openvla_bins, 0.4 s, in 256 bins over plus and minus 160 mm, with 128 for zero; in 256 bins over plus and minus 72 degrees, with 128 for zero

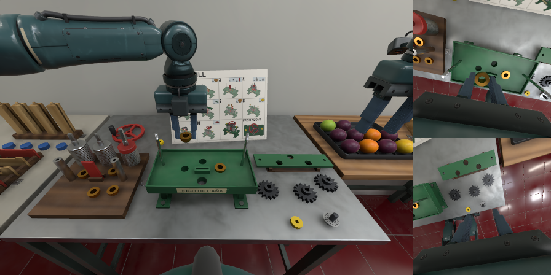R 347 -22 325, 0 79 61, 100 2 -3, 47. L -55 -10 419, 0 79 61, 100 1 0, 31. Base. Head 0 38. Camera 433, 0 -79 -61

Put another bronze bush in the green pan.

128 128 128 128 128 128 109 159 164 164 128 128 128 0 128 128 128 128 128
